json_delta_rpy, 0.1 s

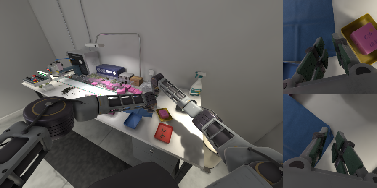R 752 -381 833, 36 -12 -92, -24 -97 4, 21. L 593 -277 834, 48 -31 -82, -40 -91 11, 21. Camera 99 -26 1352, 78 -27 -56, -33 -95 0

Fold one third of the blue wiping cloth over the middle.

{"right": {"position": {"x": -1.2, "y": 0.4, "z": -1.5}, "rotation": {"roll": 0.5, "pitch": -1.3, "yaw": -2.9}}, "left": {"position": {"x": -1.0, "y": -0.6, "z": -1.9}, "rotation": {"roll": 1.0, "pitch": -0.7, "yaw": -2.2}}}
